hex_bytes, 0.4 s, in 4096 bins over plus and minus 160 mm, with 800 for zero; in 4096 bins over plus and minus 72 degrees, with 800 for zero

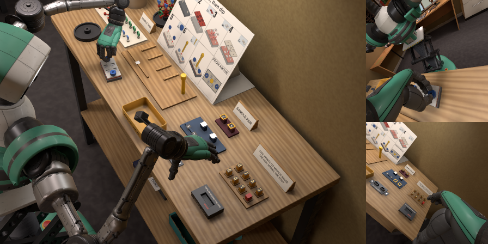R 31 1030 768, 0 100 0, 79 0 61, 96, tips 15 -12 123, 21 106 124, 4 106 125, -13 107 122, -28 104 102. L -277 1246 1447, -1 100 0, 47 0 88, 6, tips 15 -36 123, 24 -58 125, 6 -56 124, -10 -41 63, -21 -40 57. Base. Camera 1292, 1 75 67, 100 -1 0

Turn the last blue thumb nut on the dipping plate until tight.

8008008008008008000008008008008008008008008008008008008008008008008037DC7F6802800B60EFA7FC80F80C800800800800800800800800800800800800800800800
